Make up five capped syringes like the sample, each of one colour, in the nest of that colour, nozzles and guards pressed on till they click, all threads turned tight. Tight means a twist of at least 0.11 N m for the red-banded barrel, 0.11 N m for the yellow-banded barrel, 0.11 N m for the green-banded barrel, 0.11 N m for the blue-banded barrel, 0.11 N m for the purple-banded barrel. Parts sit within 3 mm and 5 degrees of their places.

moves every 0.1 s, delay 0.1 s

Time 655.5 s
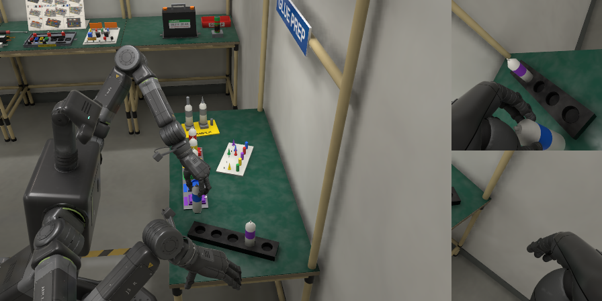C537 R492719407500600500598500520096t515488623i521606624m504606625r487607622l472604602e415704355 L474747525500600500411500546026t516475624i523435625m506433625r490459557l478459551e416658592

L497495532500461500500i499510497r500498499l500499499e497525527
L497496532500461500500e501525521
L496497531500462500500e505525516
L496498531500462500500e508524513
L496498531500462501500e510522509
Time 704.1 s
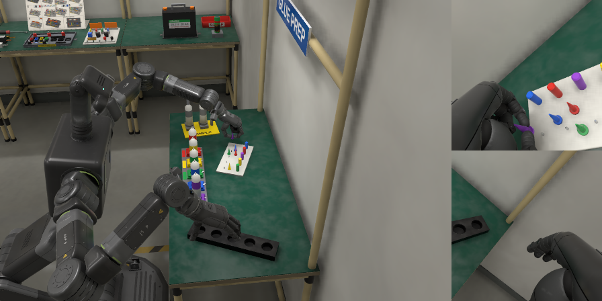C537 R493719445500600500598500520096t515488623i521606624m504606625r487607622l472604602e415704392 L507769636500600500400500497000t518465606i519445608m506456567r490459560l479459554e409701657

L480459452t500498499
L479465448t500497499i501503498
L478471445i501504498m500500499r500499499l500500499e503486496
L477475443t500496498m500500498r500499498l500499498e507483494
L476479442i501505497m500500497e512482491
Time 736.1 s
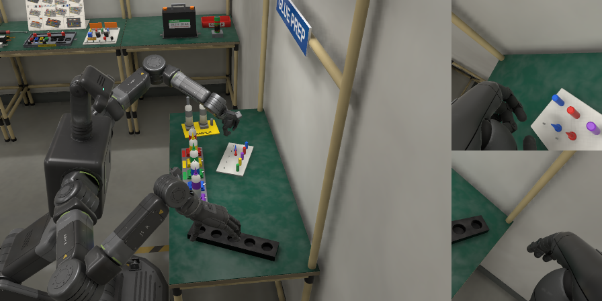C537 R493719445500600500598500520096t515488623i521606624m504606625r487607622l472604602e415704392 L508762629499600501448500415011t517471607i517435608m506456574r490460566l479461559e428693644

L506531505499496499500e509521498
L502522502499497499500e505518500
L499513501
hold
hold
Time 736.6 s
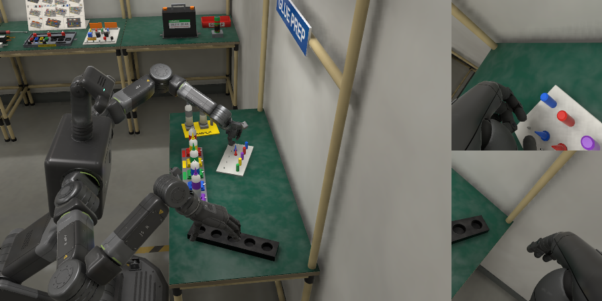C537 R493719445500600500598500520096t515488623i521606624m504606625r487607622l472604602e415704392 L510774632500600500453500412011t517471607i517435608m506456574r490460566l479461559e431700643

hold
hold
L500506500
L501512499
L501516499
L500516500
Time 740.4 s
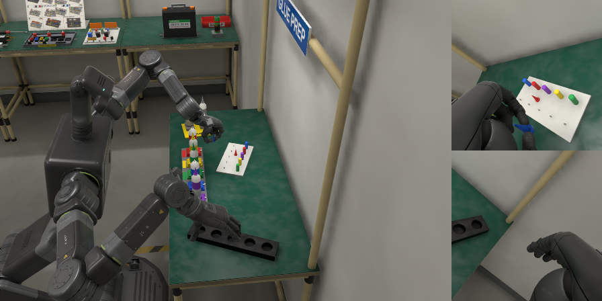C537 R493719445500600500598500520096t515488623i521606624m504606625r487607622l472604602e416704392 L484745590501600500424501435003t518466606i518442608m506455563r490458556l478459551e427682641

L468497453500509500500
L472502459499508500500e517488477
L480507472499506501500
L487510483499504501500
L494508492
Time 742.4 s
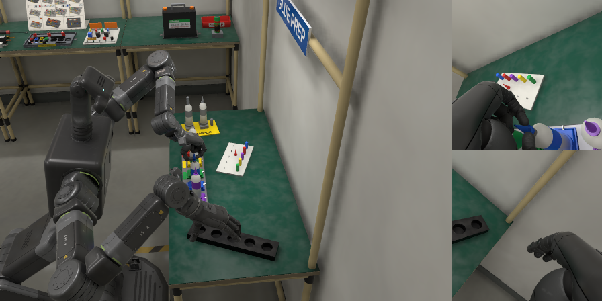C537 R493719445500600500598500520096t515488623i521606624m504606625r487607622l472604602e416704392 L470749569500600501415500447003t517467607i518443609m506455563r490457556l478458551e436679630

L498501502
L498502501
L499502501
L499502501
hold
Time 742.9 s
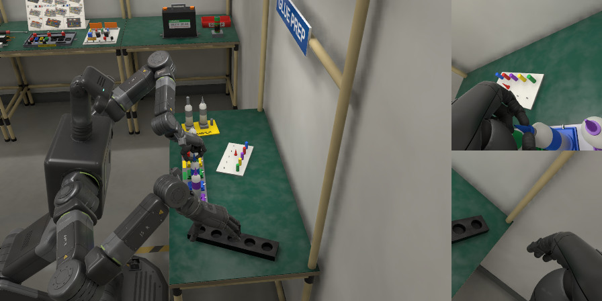C537 R493719445500600500598500520096t515488623i521606624m504606625r487607622l472604602e416704392 L470750569500600501415501447003t517467607i518443609m506455563r490457556l478458551e436680630

hold
hold
L499502501t500490495i502510494m500500501l500500501
L500505501t501485491i503515490r500500501
L500507501t502483490i504517488
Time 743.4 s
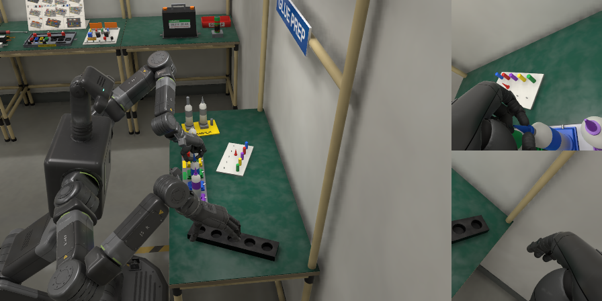C537 R493719445500600500598500520096t515488623i521606624m504606625r487607622l472604602e416704392 L470750569500600500415501447003t517467607i518443609m506455563r490457556l478458551e436680630

L500508501m500500499r499500500
L499510501l500500499
L500511501
L500513501
L500513501
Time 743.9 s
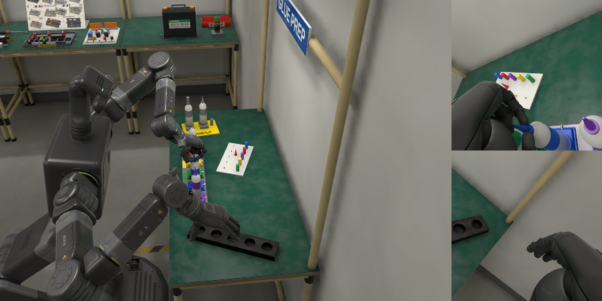C537 R492719445500600500598500520096t515488623i521606624m504606625r487607622l472604602e416703392 L470752569501600500415501447003t517466606i518442608m506455563r489457556l478458551e437681630

hold
hold
L500507502i503517490r500499499
L500504502
L500500501
L500498501
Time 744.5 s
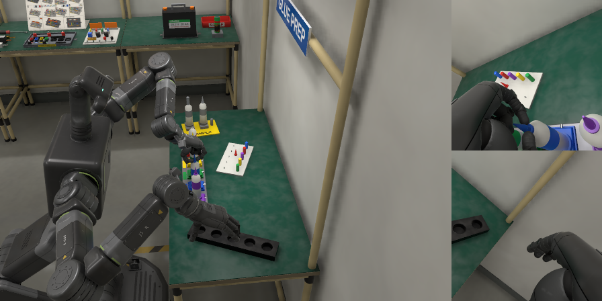C537 R492719445500600500598500520096t515488623i521606624m504606625r487607622l472604602e416704392 L470752569500600500415501447003t518466606i520442608m506455563r489457556l478458551e437681630

L500498501
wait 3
Lt501491495i501509495
Lt500501500i500501500
L499498500i500499500
Lt500502500i500498500
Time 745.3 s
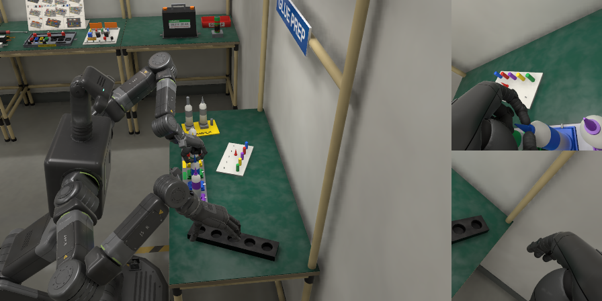C537 R493719445500600500598500520096t515488623i521606624m504606625r487607622l472604602e416704392 L470752569500600501415500447003t519467607i520443609m506455563r489457556l478458551e437681630

Lt500503500i500497500
Lt500505500i499493500m500501503r500502502l501501502
Lt499503500i498494500m500500506r500501503l500501503
Li498496499m500500506r500502507l501502506
L499500501m500500506r500500504l500501504
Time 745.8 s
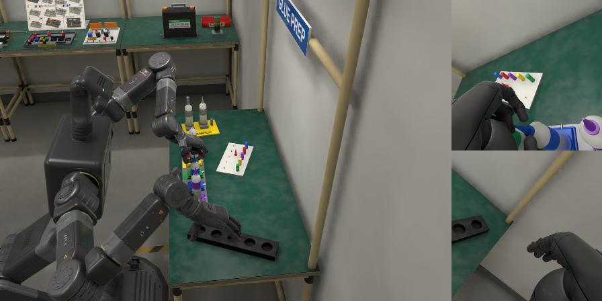C537 R493719445500600500598500520096t515488623i521606624m504606625r487607622l472604602e416704392 L470752569500600501415500447011t518472607i518435608m506456568r490458560l478460554e437681630

Lm500501505r500500504l500500503
Lm500501504r500500502l501500502
L499499501r500500502l501500502
L499494501r500500502
L499484501m500500501l500500501e493489503
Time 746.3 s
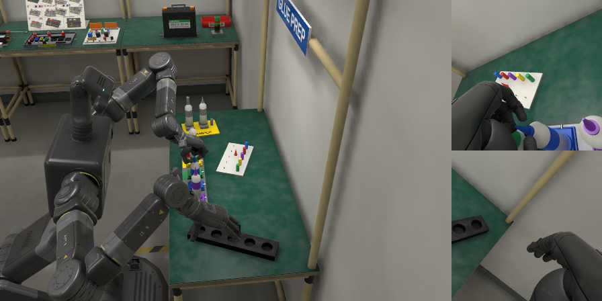C537 R493719445500600500598500520096t515488623i521606624m504606625r487607622l472604602e416704392 L470752569500600501415500447011t518472607i518435608m506457573r490458564l478460558e437681630

L502473506499498500500r500501501
L508466514499494500500l500501501
L518472527500488500500r500501501
L530484541500484500500l501500501
L537498551500482500500e490509514
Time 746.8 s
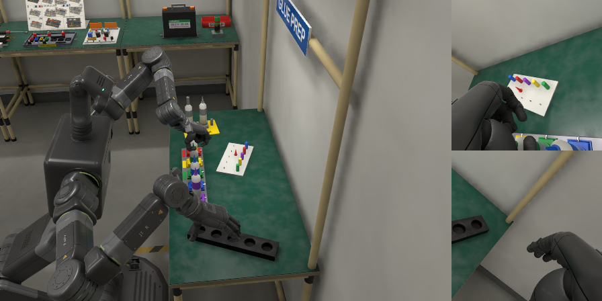C537 R492719445500600500598500520096t515488623i521606624m504606625r487607622l472604602e415703392 L475739576500600500421500438011t518472607i518435608m506457574r490459566l478461559e431676634

L539507555500481500500e493512513
L538512553501480499500e499513508
L537518552501480499500e504516505
L537523550500480499500e507516502
L535529548500481499500
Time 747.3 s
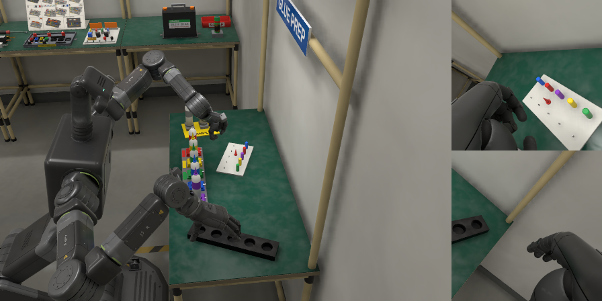C537 R493719445500600500598500520096t515488623i521606624m504606625r487607622l472604602e416704392 L496746604500600500449500414011t518472607i518435608m506457574r490460566l479461560e429684640

L531536544501481499500
L528541540501481499500
L522544531500483499500
L516543521500485499500e518523489
L509537512500488499500e517519488
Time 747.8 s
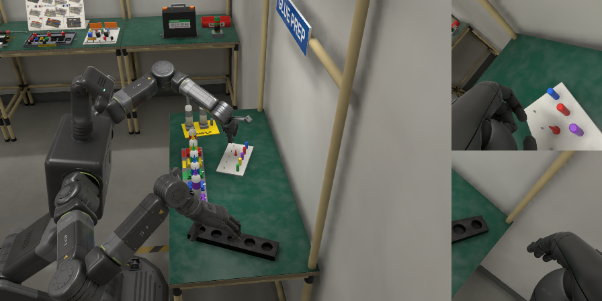C537 R493719445500600500598500520096t515488623i521606624m504606625r487607622l472604602e416704392 L508764621500600499475499403011t518472607i518435608m506457574r490460566l479461560e436693638

L504528506501491500500e512514490
L501519503501494500500e508510493
hold
hold
L499499500
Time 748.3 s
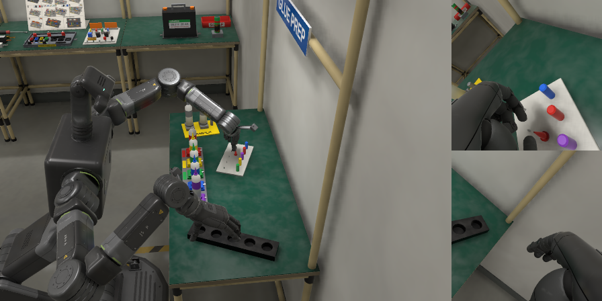C537 R493719445500600500598500520096t515488623i521606624m504606625r487607622l472604602e415703392 L510774623500600500486500401011t518472607i518435608m506457574r490460566l479461560e441700634

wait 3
L500506500
L500512500499501500500
L500517501
L500517501
L499516501
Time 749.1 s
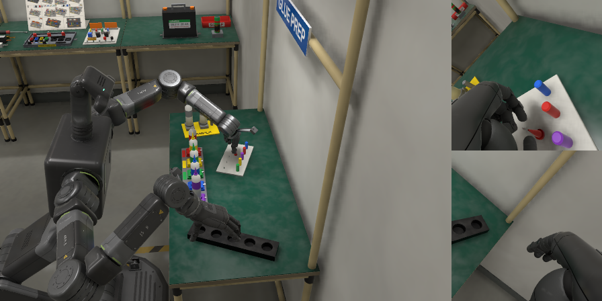C537 R493719445500600500598500520096t515488623i521606624m504606625r487607622l472604602e415703392 L511778623500600500485500401011t518472607i518435608m506457574r490460566l479461560e442702633

L499513500
L499509500
L499507500
hold
L499501501
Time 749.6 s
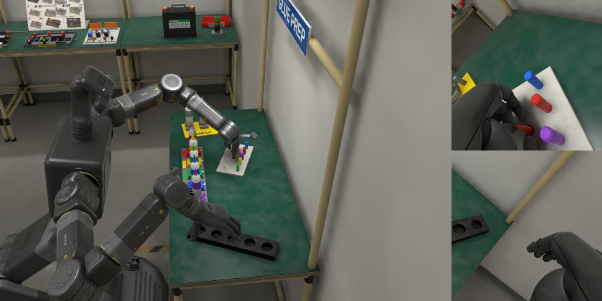C537 R493719445500600500598500520096t515488623i521606624m504606625r487607622l472604602e415703392 L511785623500600500485500401011t518472607i518435608m506457574r490460566l479461560e443706633

hold
hold
Lt500495500i500505500
hold
Li500505500
Lt500498500i501505500
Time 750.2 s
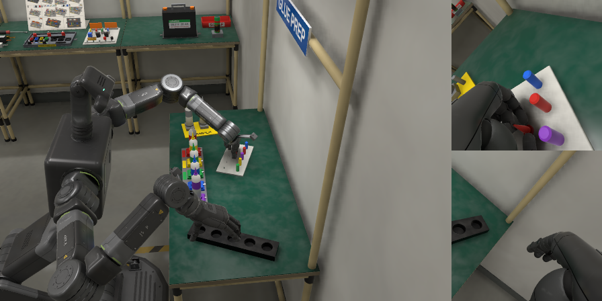C537 R493719445500600500598500520096t515488623i521606624m504606625r487607622l472604602e415703392 L511786624500600500485500401005t518468607i518439608m506457574r490460566l479461560e443706633

L499498500t500498500i501505500
Lt500498500i501505500
Lt500501499i500501499
Lt500498497i500503497m500500498r500500498l500500498
Lt501495496i501504496m500500497r500500497
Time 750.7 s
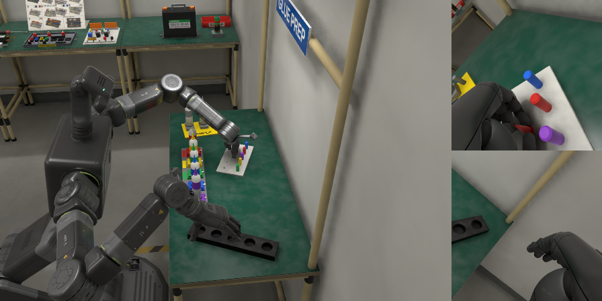C537 R493719445500600500598500520096t515488623i521606624m504606625r487607622l472604602e415703392 L511785623500600500485500401003t517468606i519443608m506457574r490460566l479461559e443706633

Li501504498m500500497l501500497
Li501506498m500500497r500500497
Lt500495498m500500497r500500497l501499498
Lm500500497l500500498
Li501506496m500500497r500500497l500500498
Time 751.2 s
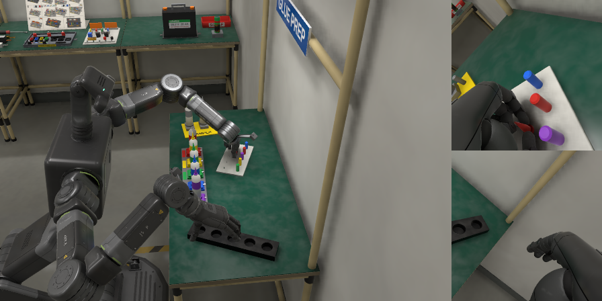C537 R493719445500600500598500520096t515488623i521606624m504606625r487607622l472604602e415703392 L511785623500600500485500401002t518466606i519442609m506457569r490460561l479460555e443706633

hold
Lm500500497r500499497l500499498
hold
hold
L499494501i501506497m500499498r500499498l500499498
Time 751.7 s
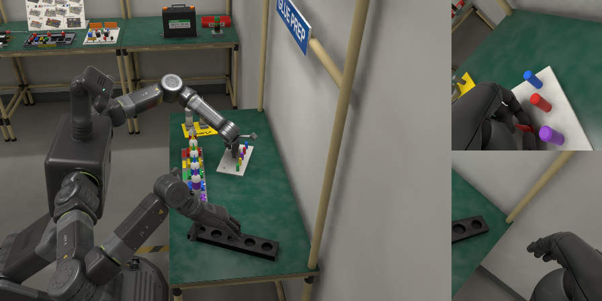C537 R493719445500600500598500520096t515488623i521606624m504606625r487607622l472604602e415703392 L511785623500600500485500401002t518467607i519442608m506457565r490459558l478459553e443706633

L499485501
L496471501500501499500e493484506
L491458501500503499500m500499499r500499499e487474510
L480450502500504500500
L469447503500504500500
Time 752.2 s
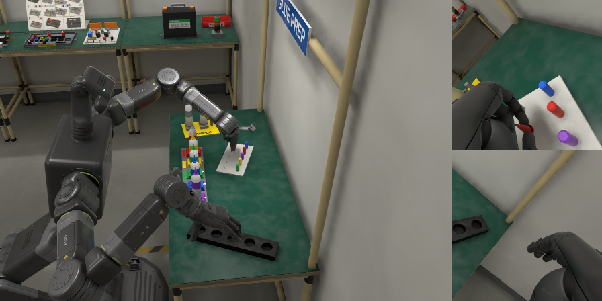C537 R493719445500600500598500520096t515488623i521606624m504606625r487607622l472604602e415704392 L507770624501600500482500402003t518467607i519442608m506455563r490458556l478458551e437697637

L457452504500504501500
L449457504500505501500e457481528
L443465504500505501500e453487529
L439473505500505500500e451497528
L441481505500505500500e452502525
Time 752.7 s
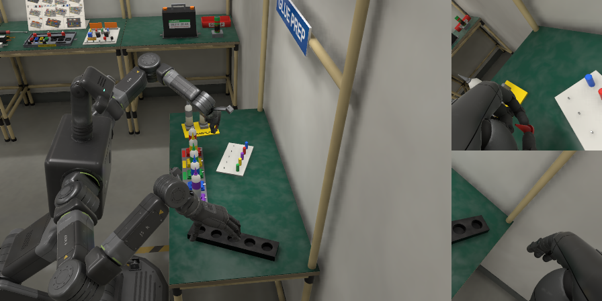C537 R493719445500600500598500520096t515488623i521606624m504606625r487607622l472604602e416704392 L483751625501600500474500403003t518467607i518442608m506455563r490458556l478458551e416689651

L447488505500504501500
L457493503500503501500
L467497503500502501500
L479499502
L490499501
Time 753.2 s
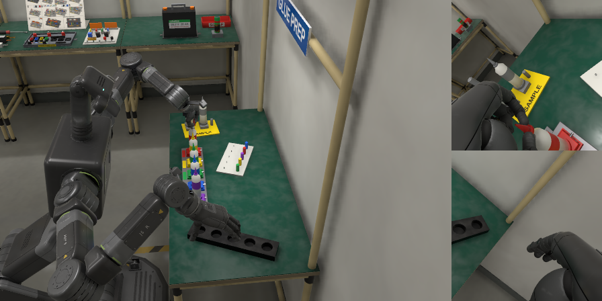C537 R492719445500600500598500520096t515488623i521606624m504606625r487607622l472604602e416704392 L463747627501600500469501405003t518467607i518442608m506455563r490458556l478458551e399694658

hold
hold
L500500500
hold
hold
hold
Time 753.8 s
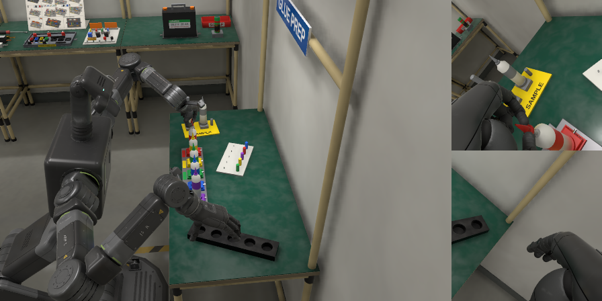C537 R493719445500600500598500520096t515488623i521606624m504606625r487607622l472604602e416704392 L463747627500600500469500405003t518467607i518442608m506455563r490458556l478458551e399694658

hold
hold
L500501500
L500503499501500499500
L500503500
L499503500
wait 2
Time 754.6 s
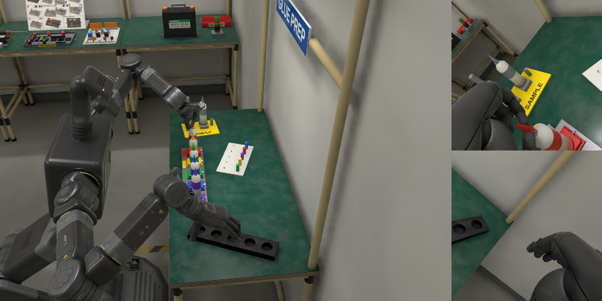C537 R493719445500600500598500520096t515488623i521606624m504606625r487607622l472604602e416704392 L463749627501600501469501405003t518467607i518442608m506455563r490458556l478458551e400694658

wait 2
L500500500
L500501500
L500502500
L499502501
L499502501
L499501500
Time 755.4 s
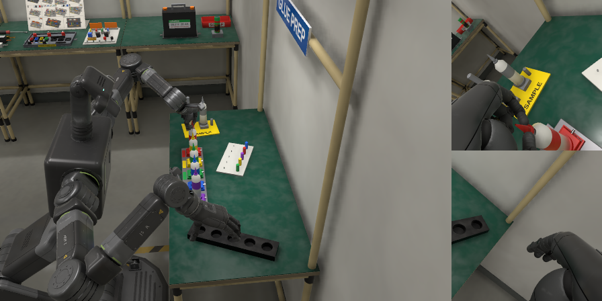C537 R493719445500600500598500520096t515488623i521606624m504606625r487607622l472604602e416704392 L463750627501600501469501405003t518467607i519442608m506455563r490458556l478458551e400695659

hold
hold
L500502501t500491495i502510494m500500501r500500501l501500501
L500505501t501485492i503515491
L500507501t501484490i503516489
L500508501r499499499l500500499
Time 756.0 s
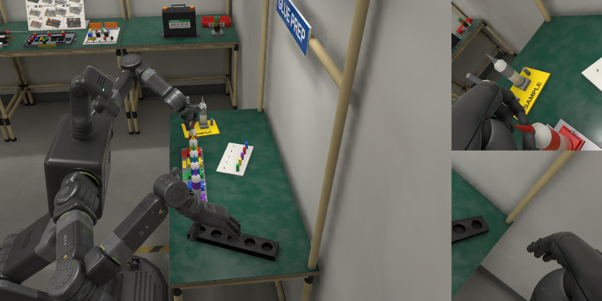C537 R492719445500600500598500520096t515488623i521606624m504606625r487607622l472604602e416704392 L463751627502600501469502405003t518467607i519442608m506455563r490458557l479458552e400695659

L500510501m500500499
L500511501i502516491
L500512501
L500511501
hold
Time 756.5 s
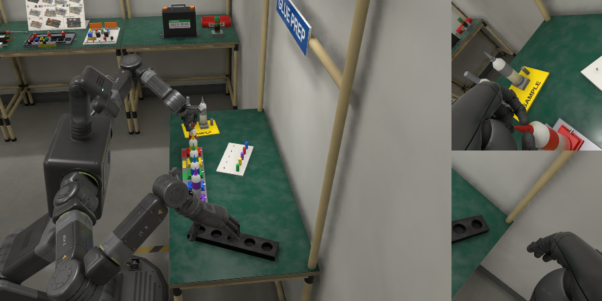C537 R492719445500600500598500520096t515488623i521606624m504606625r487607622l472604602e416704392 L463752627502600501469502405003t517466606i520442607m506455563r489457556l478458551e400696659

L500510501
L500507501
L500504501
L500501501
L500498501
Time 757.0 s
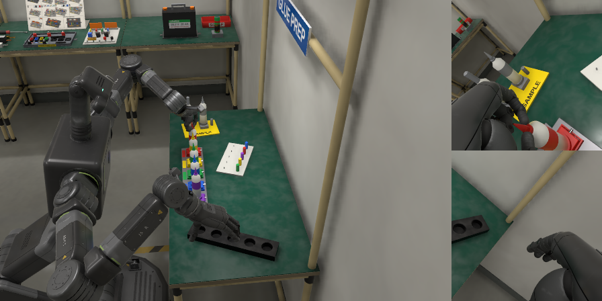C537 R492719445500600500598500520096t515488623i521606624m504606625r487607622l472604602e416704392 L463752627502600501469502405003t517466606i519442608m506455563r489457556l478458551e400696659

L500498501
hold
hold
Lt502487493i502513492
Lt500495498i500505498
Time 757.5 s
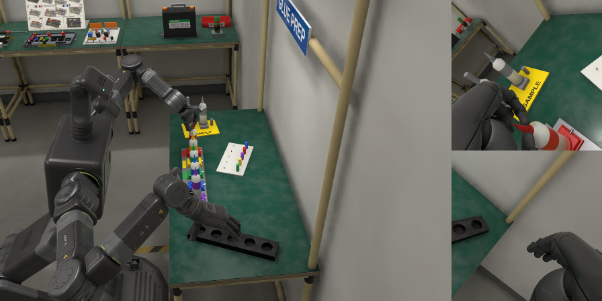C537 R493719445500600500598500520096t515488623i521606624m504606625r487607622l472604602e416704392 L463752627501600501469501405003t517466607i519443608m506455563r489457556l478458551e400696659

Lt500501500i501500500
Lt500502500i500499500
Lt500502500i500497500
Lt500503500i500495500m500500501r500501501l500500501
Lt500508501i499491500m500501505r500502503l500501504
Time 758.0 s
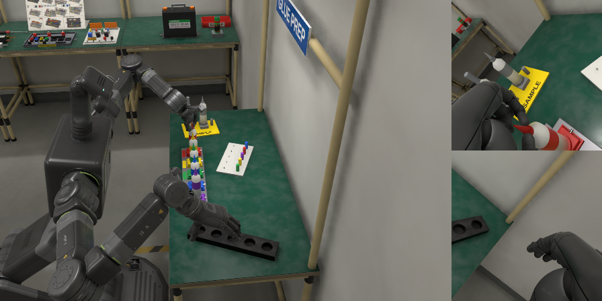C537 R493719445500600500598500520096t515488623i521606624m504606625r487607622l472604602e416704392 L463752627501600501469501405006t516469607i519441609m506455563r489457556l478458551e400696659

Lt501505500i499492499m500502507r501503504l500501503
Li499495499m500502508r500501506l501502505
Lm500500506l501500503
Lm500500504r500501503l500500503
Lr500500502l500500502
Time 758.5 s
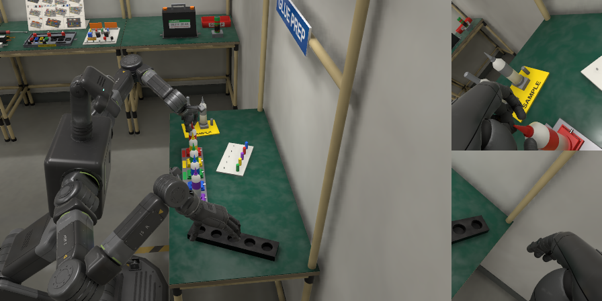C537 R493719445500600500598500520096t515488623i521606624m504606625r487607622l472604602e416704392 L463752627501600501469501405014t517474607i518432608m506457572r490459562l478460556e400696659

L499497500m500500501r500500502
L499489500r500500502
L500480500500502500500r500500502l501500501e496491499
L506471499500508500500
L514468497500517500500
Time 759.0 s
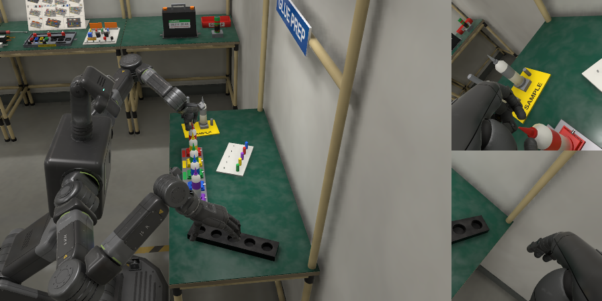C537 R493719445500600500598500520096t515488623i521606624m504606625r487607622l472604602e416703392 L463747627501600501467501405015t518474607i518432608m506457574r490460566l479460559e399693658

L528477494500526500500l500501501
L540489492500533500500
L547500491500536500500
L549505490500538500500e510500497
L549510490500538500500e513500496
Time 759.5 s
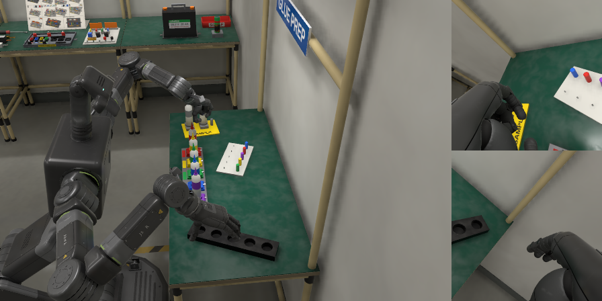C537 R493719445500600500598500520096t515488623i521606624m504606625r487607622l472604602e416704392 L480740623500600500426501432015t518474607i518432608m506457574r490460566l478461560e401692657

L548514490500538499500e514501496
L546519490500538499500
L544523491500538499500
L541528492499537500500
L538532493499537500500
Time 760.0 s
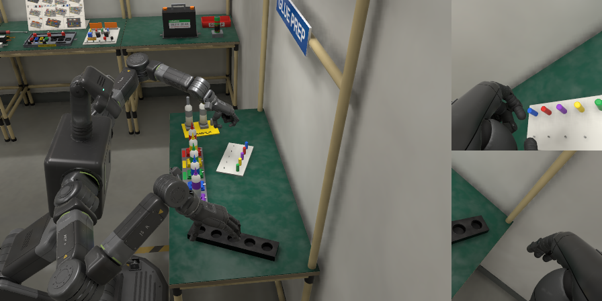C537 R493719445500600500598500520096t515488623i521606624m504606625r487607622l472604602e416704392 L502747619500600501401500485015t518474607i518432608m506457574r490460566l478461560e409693655

L532536493499536499500
L526538494500535498500
L518538496500531499500
L511533498500526499500
L505526499499520499500
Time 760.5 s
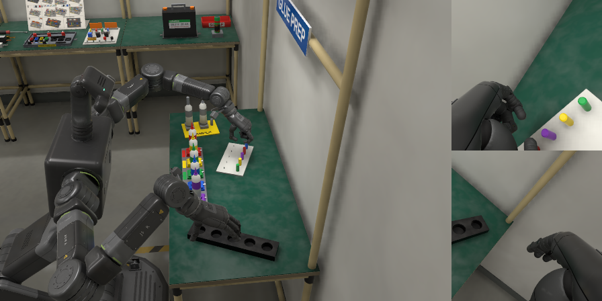C537 R493719445500600500598500520096t515488623i521606624m504606625r487607622l472604602e416704392 L517764616500600500410500543015t518474607i518432608m506457574r490460566l478461560e423703650

L502519500500515499500
L500510500500508500500e506506496
hold
hold
hold
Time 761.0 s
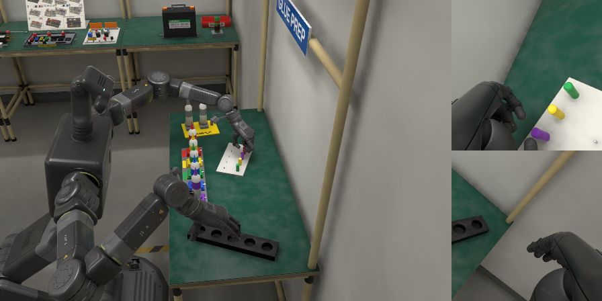C537 R493719445500600500598500520096t515488623i521606624m504606625r487607622l472604602e415704392 L519773615500600500421500562015t518474607i518432608m506457574r490460566l478461560e427710648

hold
hold
L499506500
L499512500
L499516500500501500500
L500514500
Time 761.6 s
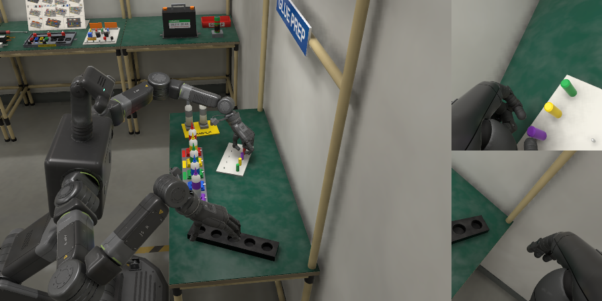C537 R493719445500600500598500520096t515488623i521606624m504606625r487607622l472604602e416704392 L519777615500600500422500562015t518474607i518432608m506457574r490460566l478461560e427712647

L499511500
L499508500
hold
L499501500
hold
